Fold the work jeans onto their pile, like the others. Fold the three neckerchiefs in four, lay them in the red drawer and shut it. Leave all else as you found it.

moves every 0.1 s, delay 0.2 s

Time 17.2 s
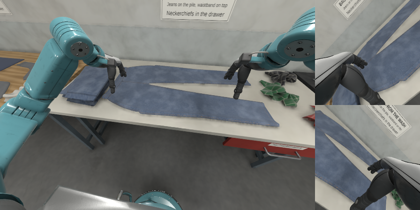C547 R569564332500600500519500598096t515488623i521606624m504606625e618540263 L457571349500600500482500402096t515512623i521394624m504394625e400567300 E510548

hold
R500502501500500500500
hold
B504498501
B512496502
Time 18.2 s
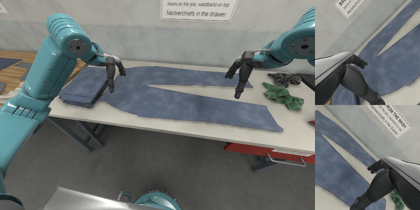C547 R569563332500600500519500598096t515488623i521606624m504606625e619540266 L457570348500600500481500402096t515512623i521394624m504394625e402567302 E510548

B560484512
B563483512
B564482513
B564483513
B561483512
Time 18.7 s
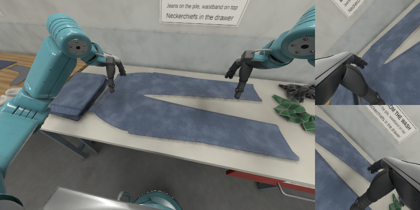C547 R569563332500600500519500598096t515488623i521606624m504606625e619540268 L457570348500600500481500402096t515512623i521394624m504394625e402567303 E510548

B557484511
B552486510
B545488509
B537490507
B527492505
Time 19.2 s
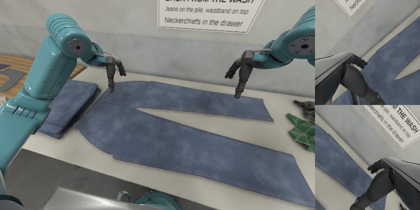C547 R569563332500600500519500598096t515488623i521606624m504606625e618540266 L457570348500600500481500402096t515512623i521394624m504394625e401567302 E510548

B517495503
B507498502
hold
hold
hold
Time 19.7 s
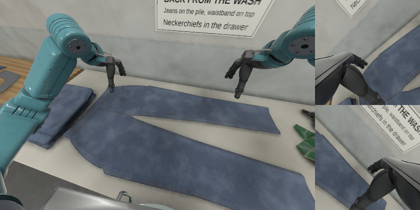C548 R569563332500600500519500598096t515488623i521606624m504606625e618540263 L457570348500600500481500402096t515512623i521394624m504394625e400567300 E510548

hold
hold
hold
E498500
E485500
E461500
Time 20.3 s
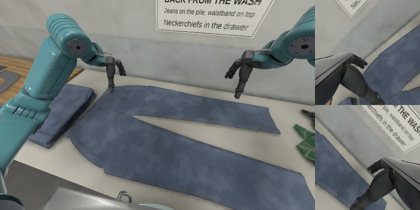C547 R569563332500600500519500598096t515488623i521606624m504606625e618540264 L457570348500600500481500402096t515512623i521394624m504394625e401567300 E510548

E441500
E438500
E456500
hold
hold
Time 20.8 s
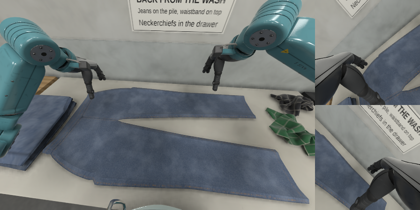C547 R548563344500600500499500600096t515488623i521606624m504606625e609540287 L435570338500600500501500400096t515512623i521394624m504394625e389567279 E499548

hold
hold
hold
hold
R510502507500501500500t500501500 L494501507t500499500e496494498
R522505514500503500500t500506502i500496501m500498500 L488502515500499500500t500494501i500504501m500502500e493490497
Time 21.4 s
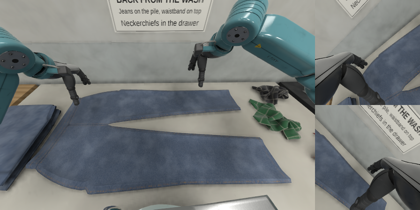C547 R538563347500600500491500600096t515488623i521606624m504606625e604540295 L426570332500600500510500400096t515512623i521394624m504394625e385567270 E494548

R533508520500505500500t500501501i500498501 L482504521500498500500t500499501i500502501e494492498
R538511524500505500500t500509502i500497501m500497500 L479507525500497500500t500491502i500504501m500503500e498496500
R540513526500505500500t500515503i500494502m500495501 L478509526500497500500t500499500m500504500
R540514525500506500500t500504500i500495500m500496500 L479511526501497500500t500497500i500504500m500503500
R539516524500506500500t500497500i500499500m500500499 L480513525501497500500i500501500m500501500
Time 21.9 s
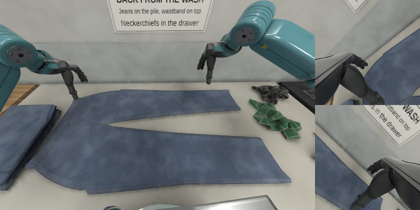C547 R553567356500600500497500600094t515494625i521602625m504604625e609542291 L418572342500600500513500401093t515506625i521398625m504396625e383564270 E494548

R537518523501506500500t500500501i500499500m500499500 L480515525t500493501i500504500m500502500
R536520523501506500500t500496499i500506498m500498500 L480516524500498500500t500498500i500502500
R536520522501506500500t500499499i500501498m500494500 L481517523500497501500t500497500i500504500m500505500
R535521521500506499500i500499498 L482518522501497501500i500503500m500505500
R534522520500506499500t500501499i500495498m500495500 L482519522501497500500t500497500i500504500m500505500
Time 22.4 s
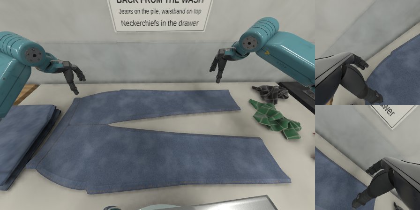C547 R572576369499600500508500600085t515497626i521596627m504600625e613545287 L408580355501600499517499401085t515502625i521403626m504400625e385564272 E494548

R532524520501506500500t500504500i500499499m500495500 L482520521501497500500m500505500
R532524520501505500500t500505500i500496500m500495500 L483520521t500493500i500503500m500502500
R531525519500505500500t500505500i500497500m500496500 L484521520501497501500t500499500i500501500m500502500
R530525518500506500500t500504500i500496500m500496500 L485522519500497500500t500499500
R529527517501506500500t500501500m500499500 L485524518500497500500t500491500i500506500m500505500
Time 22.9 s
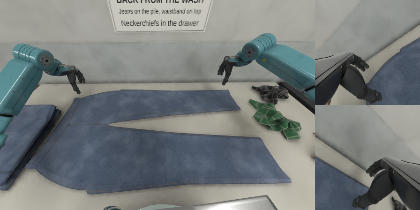C547 R590588379500600500518501598076t515501625i521591625m504591625e613548287 L399590366500600500522500402074t516497625i521408626m504407625e389565275 E494548

R529529516501506499500t500508500i500494500m500497500 L485526518t500499500i500501500m500502500
R527532515501506499500t500501500i500499500m500498500 L486529517501498501500t500498500i500501500m500502500
R526534515500507500500t500503500i500497500m500498500 L487532516501497501500t500491500i500506500m500505500
R523534513500506500500i500501500 L489532515501497500500t500501500i500499500m500501500
R519531512501505500500m500499500 L491530513501498500500t500494500i500504500m500503500
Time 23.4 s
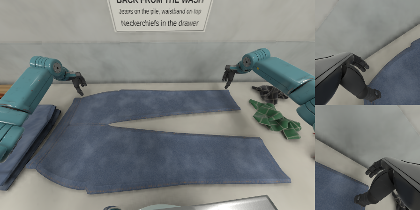C547 R605603387500600500528500596066t515506625i521586625m504588625e608553291 L391604376500600499526499403068t515493625i521411626m504410625e395566280 E494548

R515526509501504499500t500502500i500498500m500498500 L492525510t500504500i500499500m500501500
R511520507501503499500t500501500i501500500m500499500 L494519507500499500500i500501500
R506511504 L497510504500499500500
R502504501500501500500i500501500
hold
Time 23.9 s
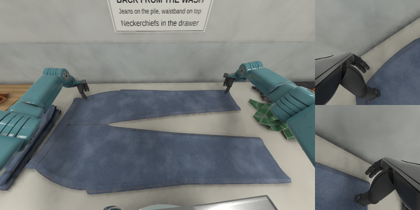C547 R614617392500600500535500594063t515508625i521585625m504586625e597557298 L387617381501600499529499404063t515492625i521414626m504414625e404565286 E494548

hold
hold
R500503502 L500504501
R500507502 L500508501
R499509503 L500510502
R499510503 L499510501
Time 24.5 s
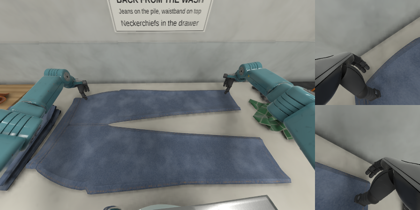C547 R614618392500600500536500593063t515508625i521586625m504586625e595558299 L387618381500600500529500404064t515492625i521414626m504414625e405564287 E494548

R498510503 L500509502
R499509501e475498511 L499509502
R500505501501500499500e483498507 L500506501501499501500
Re492499503
L499500499500500500500
